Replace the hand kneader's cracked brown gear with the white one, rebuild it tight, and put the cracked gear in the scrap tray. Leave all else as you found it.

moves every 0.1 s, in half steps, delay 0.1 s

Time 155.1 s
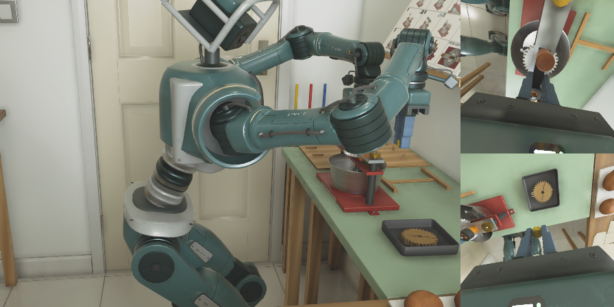C519 R597591523500600500513500401018e559561464 L591605581501600495599500514019e557552652

hold
hold
hold
L500502500
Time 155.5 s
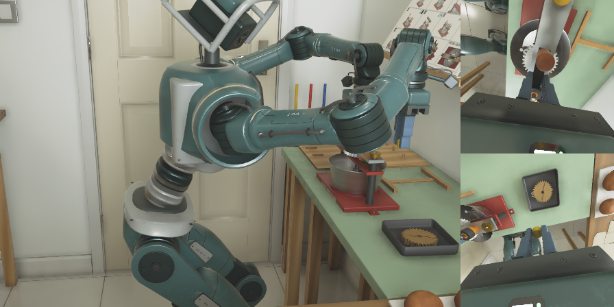C519 R597591523500600500513500401018e559561464 L591606581501600493599500514019e557553653

L500502500501500502521
hold
hold
hold
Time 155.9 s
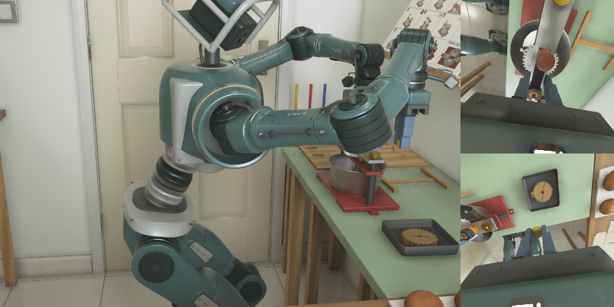C519 R598591523500600500513500401018e559561464 L591606581501600494599500514032e557553652

L500498500
hold
L500496500
L500488500502500499500
